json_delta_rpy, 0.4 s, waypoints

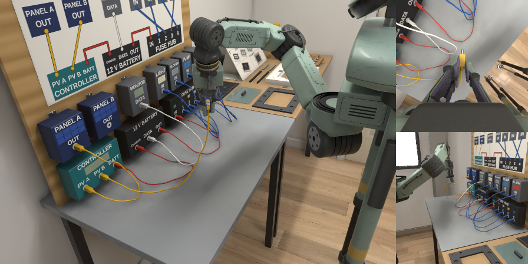R 592 47 231, 13 -19 -97, -82 -58 0, 12. Base. Camera 174 795 648, 45 -73 -51, -87 -49 -6

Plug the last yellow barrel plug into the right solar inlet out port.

{"arm": {"position": {"x": 43.9, "y": 96.8, "z": 7.5}, "rotation": {"roll": -0.6, "pitch": -0.5, "yaw": 27.7}, "grip": 0.00}, "base": {"forward": 0.3, "left": 0.1, "turn_left": 0.0}}
